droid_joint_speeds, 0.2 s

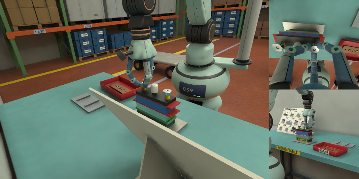R joints 8 16 102 1 52 120, 450 -67 138, -1 0 -100, -64 -77 1, 20, tips 0 -17 145, 17 7 146, -16 9 146. Torso joints 227. Base. Camera 898 211 357, -74 -52 -42, -55 83 -7

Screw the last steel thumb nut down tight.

[-0.01, -0.01, 0.00, 0.00, 0.01, 0.01, 1.00, 0.000, -0.100, 0.060, 0.142, 0.061, 0.110, -0.134, 0.079, 0.110, 0.000, 0.000, 0.000, 0.00]
